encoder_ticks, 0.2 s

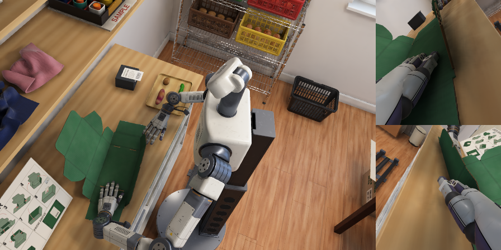R joints -31 33 3 121 73 -60 -64, 297 -210 843, 8 20 -98, 41 89 21, 29, tips 55 104 74, 27 144 97, 4 153 102, -17 144 98, -40 123 85. L joints 32 50 -62 78 123 -53 -98, 455 210 803, 3 -30 -95, -5 95 -30, 33, tips 56 -104 75, 27 -147 93, 4 -157 96, -18 -148 94, -40 -123 85. Torso joints 795. Base. Camera 275 860 2366, -7 -61 -79, -98 -9 15
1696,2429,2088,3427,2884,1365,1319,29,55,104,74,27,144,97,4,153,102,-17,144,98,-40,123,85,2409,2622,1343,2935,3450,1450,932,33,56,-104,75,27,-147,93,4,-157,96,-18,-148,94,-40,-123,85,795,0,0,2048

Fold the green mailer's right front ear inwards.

1827,2454,2030,3364,2908,1310,1322,29,55,104,74,27,143,97,4,153,102,-18,145,98,-39,122,86,2424,2617,1317,2933,3409,1458,962,18,56,-104,74,28,-138,103,8,-146,108,-17,-138,104,-40,-122,87,795,0,0,2048
